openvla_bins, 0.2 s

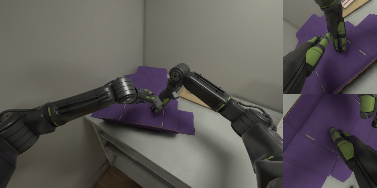R 152 81 682, 46 70 54, -85 17 50, 29, tips 55 104 74, 27 143 97, 5 153 102, -18 145 97, -40 123 85. L 5 72 592, 0 73 69, -41 63 -66, 29, tips 58 -104 73, 27 -142 98, 4 -152 102, -17 -143 99, -40 -121 87. Base. Head -15 44. Camera 572, 0 -72 -69

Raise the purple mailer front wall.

131 122 121 128 128 128 52 128 128 128 128 128 128 128 128 128 128 128 128 128 128 128 128 128 128 128 128 128 78 128 128 128 128 128 128 128 128 128 128 128 128 129 127 127 128 128 128 128 128
